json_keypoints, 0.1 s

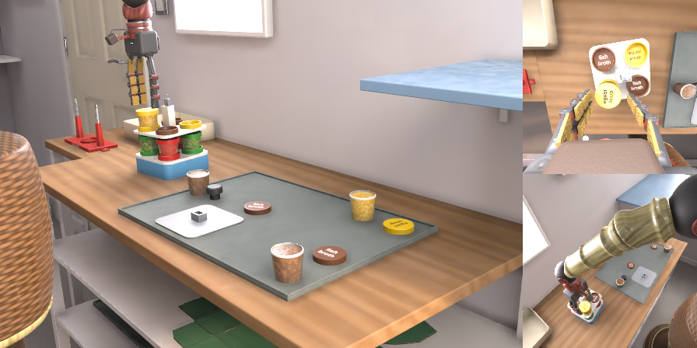R 605 267 1000, 1 0 -100, 1 -100 0, 72. Base. Camera -173 -1149 1259, 61 74 -29, 76 -64 -4
{"arm": {"points": [604.2, 267.3, 1120.3, 604.9, 313.1, 1000.3, 605.4, 221.5, 1000.3]}, "base": [0.0, 0.0, 0.000]}

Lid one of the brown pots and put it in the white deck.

{"arm": {"points": [603.5, 240.2, 1157.8, 604.1, 286.0, 1037.8, 604.5, 194.4, 1037.8]}, "base": [0.0, 0.1, 0.000]}
